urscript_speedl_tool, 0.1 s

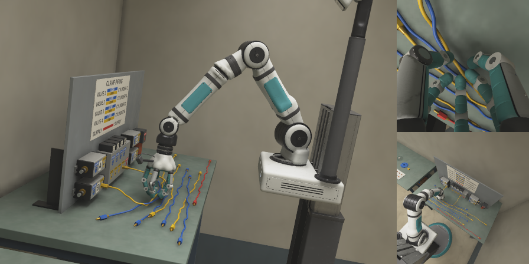R -78 526 1460, -4 99 -13, 31 14 94, 22, tips 0 -35 147, 23 -8 147, 9 6 148, -9 7 148, -23 -7 147. Base. Camera 565, 3 19 98, 99 -15 0

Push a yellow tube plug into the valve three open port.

speedl(in_tool([-0.078, 0.012, -0.006, 0.00, 0.00, 0.00]), a=5)
rq_move(243)
set_thumb([0.000, 0.000, 0.000])
set_index([0.000, 0.000, 0.000])
set_middle([0.000, 0.000, 0.000])
set_ring([0.000, 0.000, 0.000])
set_little([0.000, 0.000, 0.000])
set_base([0.000, 0.000, 0.00])
